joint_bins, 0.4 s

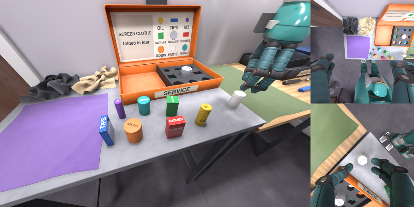R joints 93 89 -100 124 -89 65 93, 358 -321 91, 1 0 -100, -76 65 0, 42, tips 0 -30 146, 12 29 147, -12 29 147. L joints 126 49 -75 61 -66 115 -44, 484 147 469, 0 0 -100, 0 -100 0, 126, tips 0 75 145, 12 -74 147, -12 -74 147. Torso joints 484. Base. Head -15 42. Camera 189 -22 227, 72 -19 -67, -26 -97 0

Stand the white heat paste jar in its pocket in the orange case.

127 127 128 128 127 127 128 84 128 128 128 128 128 128 128 128 128 128 128 128 128 128 128 128 255 128 128 128 128 128 128 128 128 128 128 128 128 128 128 128
